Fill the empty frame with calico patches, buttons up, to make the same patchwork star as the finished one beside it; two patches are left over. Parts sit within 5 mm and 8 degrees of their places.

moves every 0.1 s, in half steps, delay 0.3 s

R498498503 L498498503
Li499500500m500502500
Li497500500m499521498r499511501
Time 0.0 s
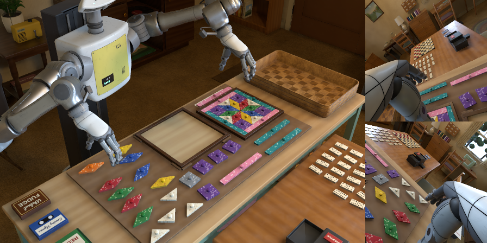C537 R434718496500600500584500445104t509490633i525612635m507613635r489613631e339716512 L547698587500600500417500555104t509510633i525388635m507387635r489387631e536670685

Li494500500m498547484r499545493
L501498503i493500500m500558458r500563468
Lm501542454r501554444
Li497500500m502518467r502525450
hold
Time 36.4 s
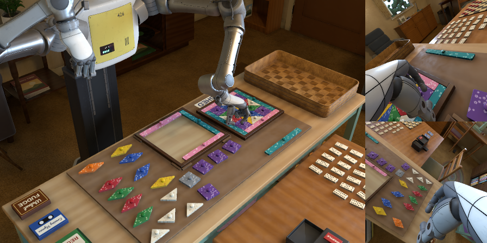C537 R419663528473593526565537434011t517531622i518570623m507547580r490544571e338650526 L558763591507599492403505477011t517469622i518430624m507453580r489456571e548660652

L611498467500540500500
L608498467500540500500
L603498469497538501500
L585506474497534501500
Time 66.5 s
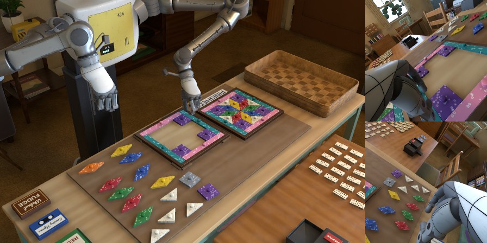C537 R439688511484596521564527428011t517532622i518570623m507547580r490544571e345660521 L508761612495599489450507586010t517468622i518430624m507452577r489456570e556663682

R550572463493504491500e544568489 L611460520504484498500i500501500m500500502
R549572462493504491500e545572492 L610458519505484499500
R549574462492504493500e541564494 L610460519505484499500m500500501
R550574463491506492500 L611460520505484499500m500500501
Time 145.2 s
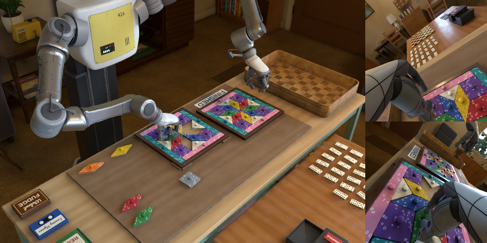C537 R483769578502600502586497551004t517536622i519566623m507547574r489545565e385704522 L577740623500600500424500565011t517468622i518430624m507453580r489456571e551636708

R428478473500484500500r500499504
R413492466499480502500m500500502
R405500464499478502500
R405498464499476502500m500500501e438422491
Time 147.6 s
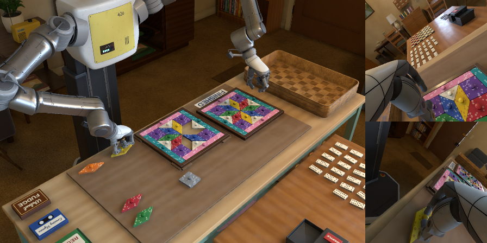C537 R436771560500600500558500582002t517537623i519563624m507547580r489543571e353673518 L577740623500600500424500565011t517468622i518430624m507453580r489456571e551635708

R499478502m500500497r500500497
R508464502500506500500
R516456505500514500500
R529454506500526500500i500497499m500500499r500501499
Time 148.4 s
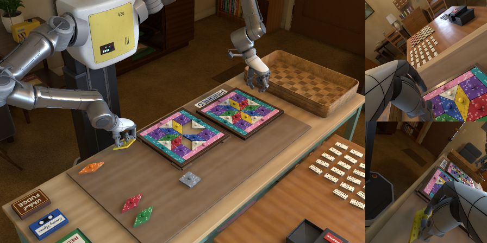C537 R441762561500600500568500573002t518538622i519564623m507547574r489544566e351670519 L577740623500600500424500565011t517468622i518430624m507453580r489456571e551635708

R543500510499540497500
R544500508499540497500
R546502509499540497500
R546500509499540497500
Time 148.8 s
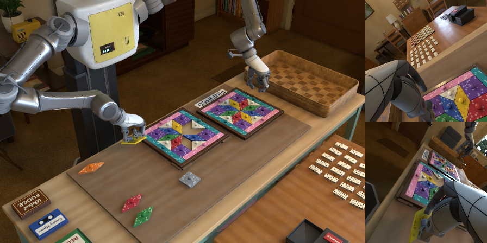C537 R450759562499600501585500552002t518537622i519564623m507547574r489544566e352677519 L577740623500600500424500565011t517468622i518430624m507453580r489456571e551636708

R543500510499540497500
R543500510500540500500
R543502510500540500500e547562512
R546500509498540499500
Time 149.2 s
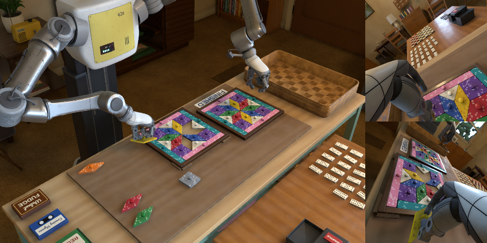C537 R460759564501600501596499527002t518537622i519564623m507547574r489544566e356691520 L577740623500600500424500565011t517468622i518430624m507453580r489456571e551635708

R546500509498540499500
R545500511498540499500
R543500510498540499500
R543500510498538499500
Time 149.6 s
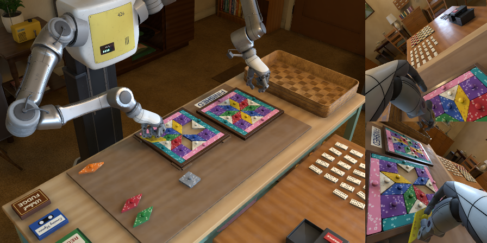C537 R469759565501600501600499499002t518537622i519564623m507547574r489544566e364703522 L577740623500600500424500565011t517468622i518430624m507453580r489456571e551636708

R543500510498538499500
R544500508498540499500
R546498509498540499500e574536528
R545498511498538499500t499503499e576530529
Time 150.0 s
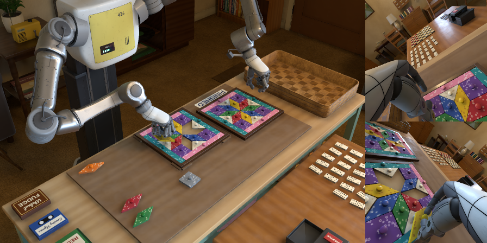C537 R479759567501600501596499471002t518537622i519564623m507547574r489544566e376715527 L577740623500600500424500565011t517468622i518430624m507453580r489456571e551636708

R545498511498538499500t499503499e575528534
R543498510498540499500t499503499e574528540
R544498508498540499500t499503499e573524542
R541500509498540499500t499503499e572522543
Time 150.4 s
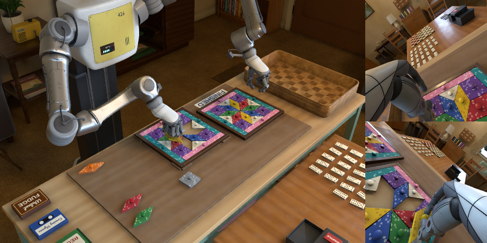C537 R490759569502600500582498443002t518537622i519564623m507547574r489544566e394724534 L577741623500600500424500565011t517468622i518430624m507453580r489456571e551636708

R538502507498538499500t499503499
R528518508498532499500t499503499
R519532504498524499500t499503499
R506526501498514499500t499503499
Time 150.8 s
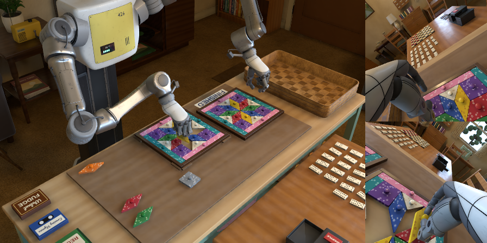C537 R499759570502600499563498422002t518538622i519564623m507547574r489544566e409729543 L577741623500600500424500565011t517468622i518430624m507453580r489456571e551636708

Rt499503499
Rt499503499
R497498501500500500500t499503499
R497500501t499503499
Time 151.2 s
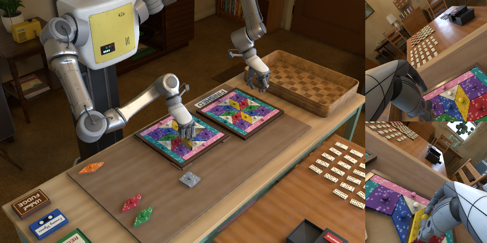C537 R501764570502600498553497415002t518538622i519564623m507547574r489544566e412732547 L577740623500600500424500565011t517468622i518430624m507453580r489456571e551636708

R497508501500498500500t499503499
R497516501500494500500t499503499
R497516501t499503499
R497512501t499503499
R496510500t499503499
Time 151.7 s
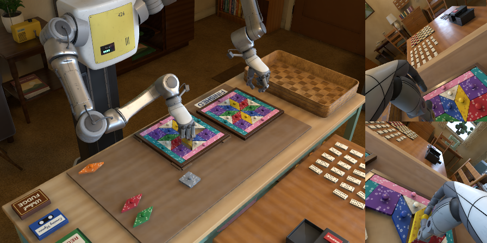C537 R501765570502600498554497416002t518538622i519564623m507547574r489544566e411732548 L577741623500600500424500565011t517468622i518430624m507453580r489456571e551636708

R498510499t499503499
R498510499t499503499
R498508499t499503499
Rt499503499
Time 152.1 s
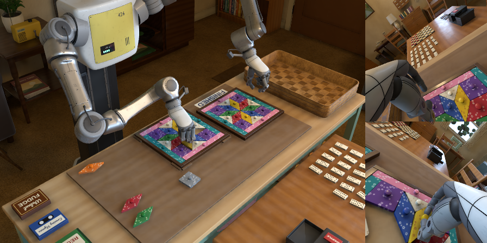C537 R501768571502600498555497417002t518538622i519564623m507547574r489544566e411733548 L577740623500600500424500565011t517468622i518430624m507453580r489456571e551636708

R497500501t499503499
Rt499503499
Rt499503499
Rt499502500i500498500
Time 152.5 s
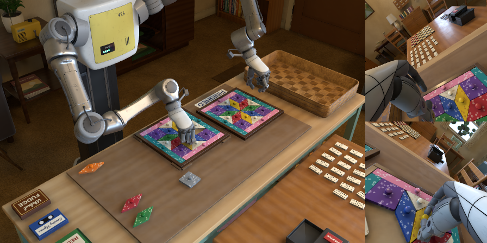C537 R501770570502600498555497417001t518538622i519564623m507547574r489544566e410733548 L577740623500600500424500565011t517468622i518430624m507453580r489456571e551636708

Rt500501500i500499500
R497498501t500499500i500501500
hold
R498498499t500499500i500501500
Rt500499500i500501500
R498494499t499496500i499504500e505492496
R497482498e505488491
R493470491500498500500m500500502r500500502
R485466470500496500500t500498500i500502500m500500504r500499503
R476466446500492500500m499500505r500499504
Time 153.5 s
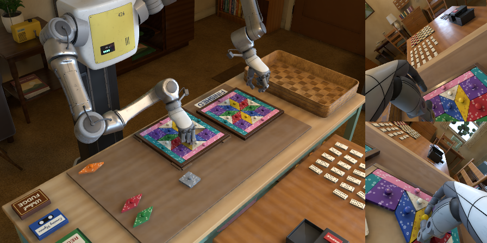C537 R501769570502600498555497417006t517534622i518567623m507547574r489544566e410733548 L577740623500600500424500565011t517468622i518430624m507453580r489456571e551636708

R469478420500488500500r500499503e441466446
R462490405500484500500m500500502r500500502e426460441
R459496394500484500500e415460444
R458498395502484501500m500500501r500500501e415460451
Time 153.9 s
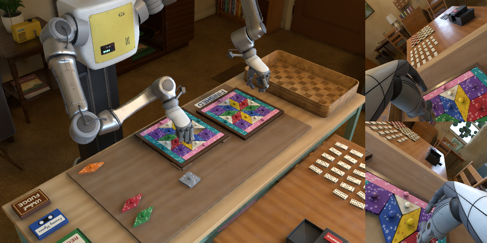C537 R498763563502600498558497419010t517532622i518570623m507547578r489543569e407730543 L577741623500600500424500565011t517468622i518430624m507453580r489456571e551636708

R458498395502484501500e418456458
R458498395500484500500e419456463
R458498395500484500500e425454469
R458498395500484500500e432454473
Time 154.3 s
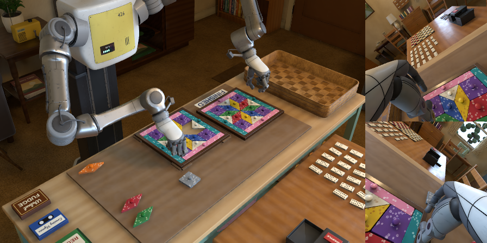C537 R490762542501600499567498426010t517532622i518570623m507547580r489543571e391721532 L577740623500600500424500565011t517468622i518430624m507453580r489456571e551636708

R458498395500484500500e439452477
R458498395500484500500
R460496396500484500500
R460498396500484500500
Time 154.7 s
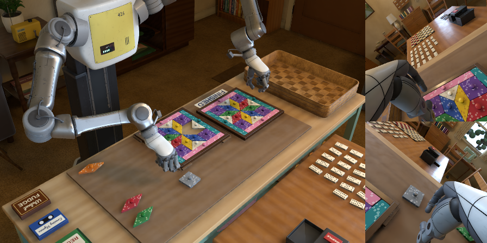C537 R482762520501600499576499435010t517532622i518570623m507547580r489543571e375712525 L577740623500600500424500565011t517468622i518430624m507453580r489456571e551636708

R458498395500484500500
R460498396500484500500
R461496402500484500500
R465500411500484500500
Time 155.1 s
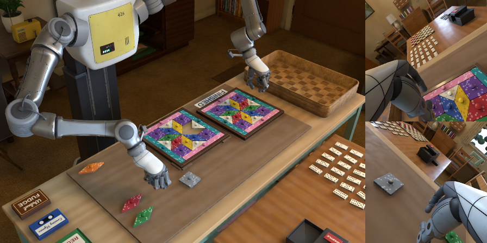C537 R472762496500600500584500445010t517532622i518570623m507547580r489543571e363700522 L577740623500600500424500565011t517468622i518430624m507453580r489456571e551636708

R471512431500486500500e507476492
R480524455500490500500e511494497
R490518478e513500498
hold
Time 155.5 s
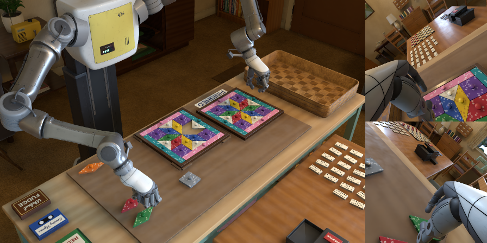C537 R466763480500600500589500454010t517532622i518570623m507547580r489543571e361694520 L577740623500600500424500565011t517468622i518430624m507453580r489456571e551636708

hold
R498498503
hold
hold
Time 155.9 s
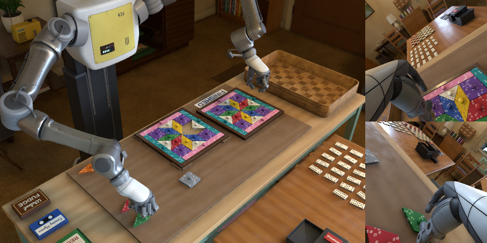C537 R464766475500600500590500457010t517532622i518570623m507547580r489543571e362693519 L577740623500600500424500565011t517468622i518430624m507453580r489456571e551636708

hold
R498500503
hold
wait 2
R499514502t500503500i500497500
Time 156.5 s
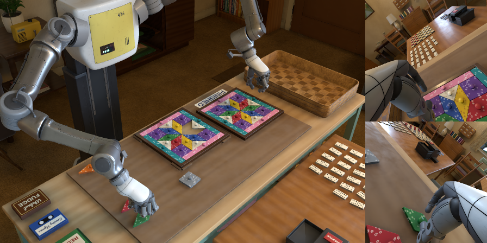C537 R464766475500600500590500457010t517532622i518570623m507547580r489543571e362693519 L577740623500600500424500565011t517468622i518430624m507453580r489456571e551636708

R499528502t501505500i500496500
R499528502i500496500
R500514500t501505500i501495500
R499504502t501505500i501495500
Rt500499500
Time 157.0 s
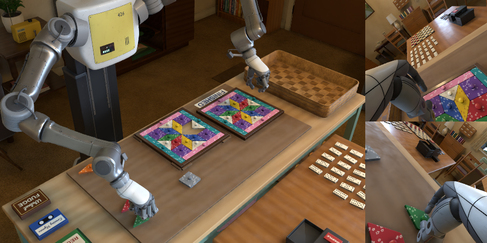C537 R464770475500600500590500457006t517535622i518567624m507547580r489543571e363695520 L577740623500600500424500565011t517468622i518430624m507453580r489456571e551636708

Rt500499500
R499500502500498500500t500503499i500498499m500500499r500500499
R499490502t501505499m500500497r500500497
R499478506500500500500
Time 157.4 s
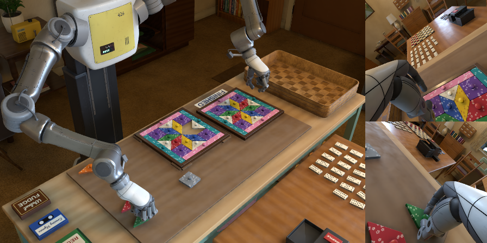C537 R464771475500600500590500457003t517536622i519563624m507547580r489543571e363696520 L577740623500600500424500565011t517468622i518430624m507453580r489456571e551636708

R506462520500504500500m500500497r500500497
R515456542500506500500t500503499m500500497r500501498
R525452571498510499500r500501498
R533456592498512499500i500497499r500501498
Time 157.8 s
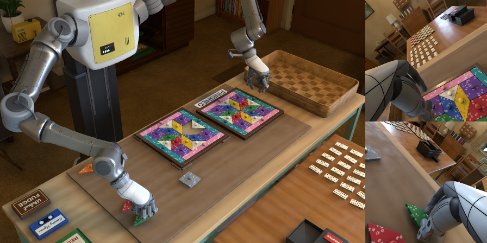C537 R464769476500600500590500457001t518538622i519564623m507547577r489543568e363695520 L577740623500600500424500565011t517468622i518430624m507453580r489456571e551636708

R538472604500514500500
R541488606501516498500
R540500608501516498500e537540508
R539500605500514500500
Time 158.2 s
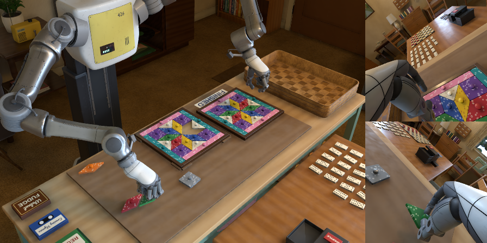C537 R470760490501600499587499450001t518538622i519564624m507547575r489544566e361695520 L577740623500600500424500565011t517468622i518430624m507453580r489456571e551636708

R539500605500514500500
R539498605500516500500
R538500607500516500500
R539498605500514500500
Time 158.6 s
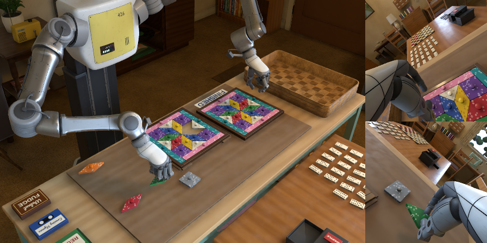C537 R479759512501600499581499441001t518538622i519564624m507547574r489544565e367703522 L577740623500600500424500565011t517468622i518430624m507453580r489456571e551636708

R539500605500514500500e578540526
R538500604500514500500e583536529
R537498606500516500500e588538536
R538498604500516500500e590540545
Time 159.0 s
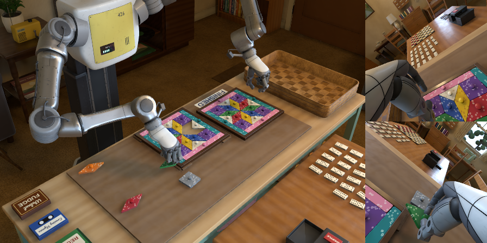C537 R487759533502600499574498432001t518538622i519564624m507547574r489544565e380713526 L577740623500600500424500565011t517468622i518430624m507453580r489456571e551636708

R538498604500514500500e593536551
R538500604500514500500e592534557
R538500604500514500500e592530565
R538498604500516500500e590526571
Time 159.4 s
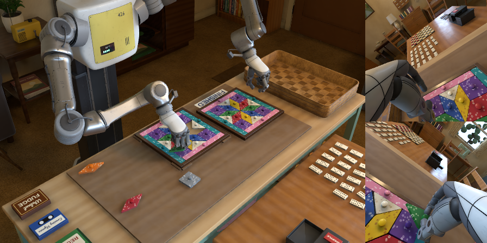C537 R496759554502600499565498424001t518538622i519564624m507547574r489544565e397721533 L577740623500600500424500565011t517468622i518430624m507453580r489456571e551636708

R535498601500516500500e584522574
R533500592500514500500e573518572
R525516571498512499500e553518560
R516532547498510499500e529518545
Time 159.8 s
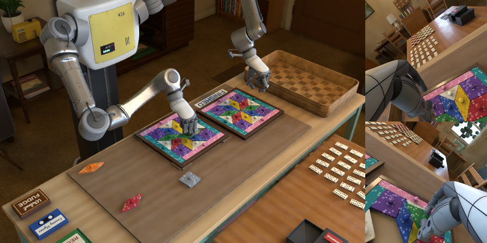C537 R505759578502600498556498417001t518538622i519564624m507547574r489544565e420729549 L577740623500600500424500565011t517468622i518430624m507453580r489456571e551636708

R505526522t499502499m500501499
hold
R497500501501500498500
hold
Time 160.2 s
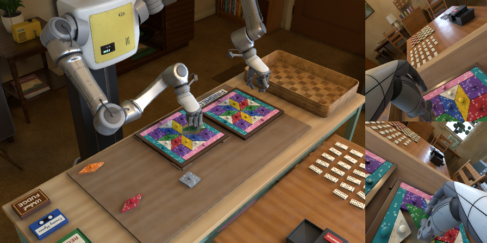C537 R510764589501600497550497413001t518538622i519564624m507547574r489544565e427731558 L577740623500600500424500565011t517468622i518430624m507453580r489456571e551636708

Rt499503500
R497506498t499503500
R495514497501498498500t499503500
R495516497t499503499
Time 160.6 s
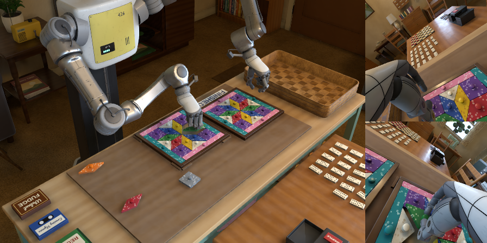C537 R510764589502600498550497413002t518538622i519564624m507548574r489544565e427732559 L577740623500600500424500565011t517468622i518430624m507453580r489456571e551636708

R497512498t499503499
R497510501t499503499
R497510501t499503499
R497510501t499503499
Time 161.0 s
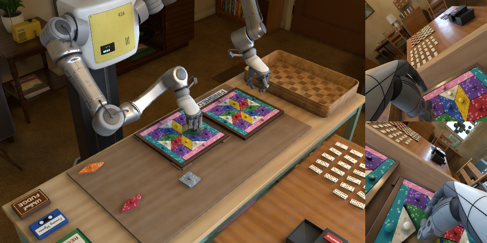C537 R509767589503600498550497414002t517538623i519564624m507548573r489544565e425733559 L577740623500600500424500565011t517468622i518430624m507453580r489456571e551636708

R498506499t499503499
R498502499t499503499
Rt499502499
Rt499502499
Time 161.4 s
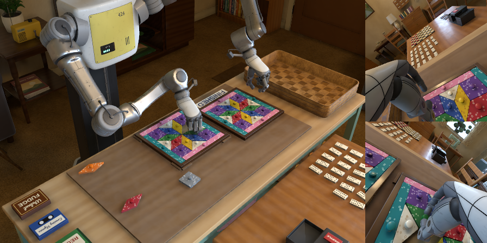C537 R509769589502600498550497414002t518538623i519564624m507548573r489544565e425734559 L577740623500600500424500565011t517468622i518430624m507453580r489456571e551636708

Rt499503499
Rt499503499
Rt499503500
Rt499501500i500499500
R497498501t500500499i500499500
Rt500499500i500501500
R497498501t500499500
Rt500499500i500502500
R497496501t500498500
R497488498t499496500i499505500
R496476495i499504500m500500502r500500502
R488468481m500499504r500499504e498486480
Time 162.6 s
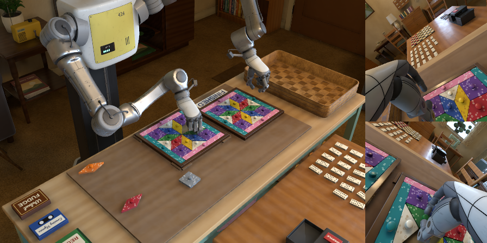C537 R509769589503600498550497414004t517536622i519565624m507548573r489544565e425734559 L577740623500600500424500565011t517468622i518430624m507453580r489456571e551636708

R476466462m500499505r500499504e484482465
R463474438t500499500m500500502r500499503
R452486417501500503500m500500502r500500502
R445496406m500500502e427488440
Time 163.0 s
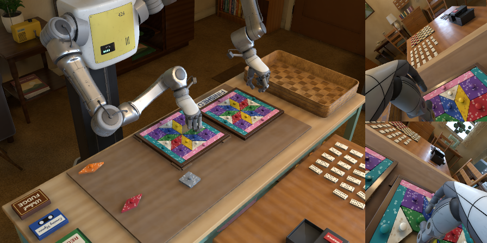C537 R507764585503600498551497414010t517532622i518570624m507547577r489544569e423732555 L577741623500600500424500565011t517468622i518430624m507453580r489456571e551636708

R444498403r500500501e421482438
R444498403e418480442
R442498402500502500500e415478447
R442498402e415474451
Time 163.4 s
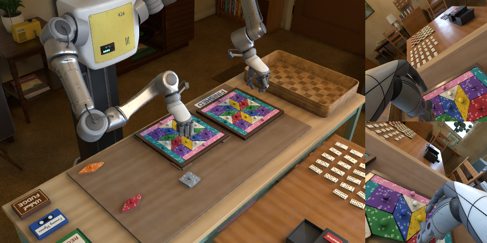C537 R498762570502600499551498414010t517532622i518570624m507546579r489544571e413730547 L577740623500600500424500565011t517468622i518430624m507453580r489456571e551636708

R444498403
R445498401
R445498401502500501500
R442500402e420462470
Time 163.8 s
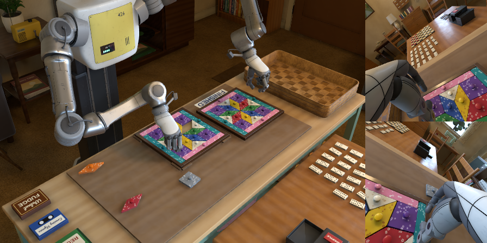C537 R487762550502600499550498413010t517532622i518570624m507546580r489543571e396726536 L577740623500600500424500565011t517468622i518430624m507453580r489456571e551636708

R442498402e423458472
R444498403e429460478
R444498403e433460483
R444498403500502500500
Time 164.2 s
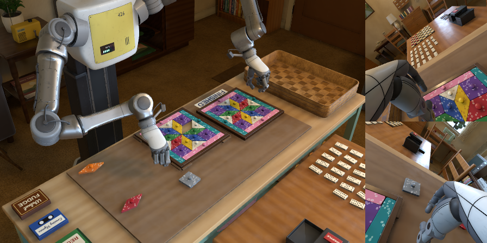C537 R476762530501600500550499413010t517532622i518570624m507546580r489543571e378719529 L577740623500600500424500565011t517468622i518430624m507453580r489456571e551636708

R444498403
R446498404
R447498410499500502500
R457504425
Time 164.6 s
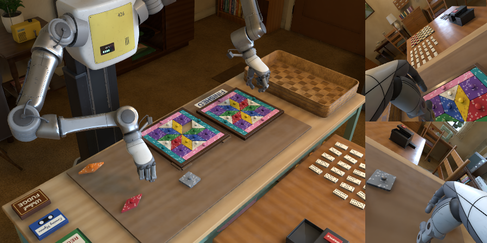C537 R464762510501600500550500413010t517532622i518570624m507546580r489543571e363711526 L577740623500600500424500565011t517468622i518430624m507453580r489456571e551636708

R468520448
R481524470e492498502
R491514488
hold
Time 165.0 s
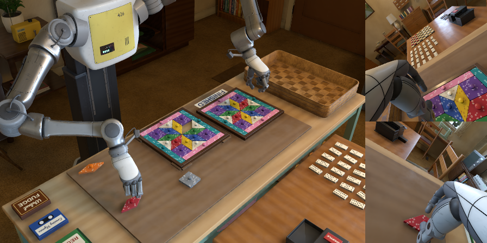C537 R455763493500600500550500413010t517532622i518570624m507546580r489543571e353705525 L577740623500600500424500565011t517468622i518430624m507453580r489456571e551636708

hold
hold
R498514503t501504500i501496500
R498530503t501505500i501495500
R499530502t501505500i501495500
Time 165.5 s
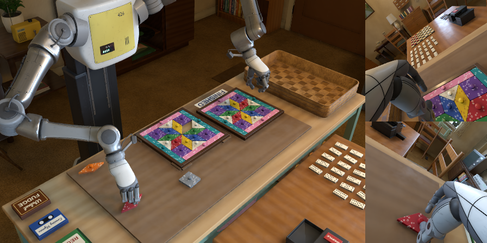C537 R453766490500600500550500413010t517532622i518570624m507546580r489543571e352704525 L577740623500600500424500565011t517468622i518430624m507453580r489456571e551636708

R500516500t501505500i500495500
Rt501505500i500495500
Rt500501500i500495500
Rt500502499i500499499
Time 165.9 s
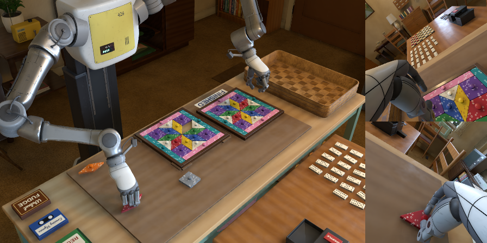C537 R453771490500600500549500413004t517536622i519566624m507546580r489543571e352707526 L577740623500600500424500565011t517468622i518430624m507453580r489456571e551636708

Rt500504498i500498498m500501498r500500498
R498492503t501505498i501497498m500500497r500500497
R499476506i500497499m500500496r500500497
R506462518t500504499m500500497r500500497
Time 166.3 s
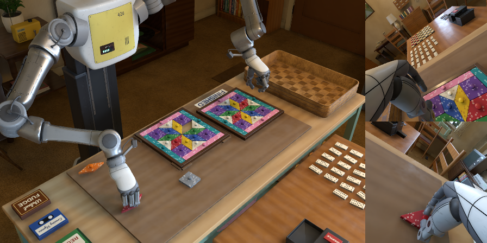C537 R453771490500600500549500413002t517537623i519563624m507546580r489543571e352707526 L577740623500600500424500565011t517468622i518430624m507453580r489456571e551636708

R515456537500498500500
R528454566500496500500
R538456588500494500500m500500499r500501499e532502494
R542472597500494500500e542514497
